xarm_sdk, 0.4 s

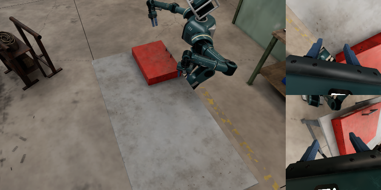R 394 -274 184, -21 56 -80, -27 75 60, 85. L 201 439 187, 0 0 -100, 90 -43 0, 60. Base. Camera 471 1518 1319, 3 -62 -78, -100 -1 -3
right.set_servo_cartesian([394.4, -274.2, 184.0, 143.3, -0.4, -159.9])
right.set_gripper_position(657)
left.set_servo_cartesian([200.6, 439.3, 186.9, 179.9, 0.2, 64.3])
left.set_gripper_position(461)
base.move(0.0, 0.0, 0.0)

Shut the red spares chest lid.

finish()
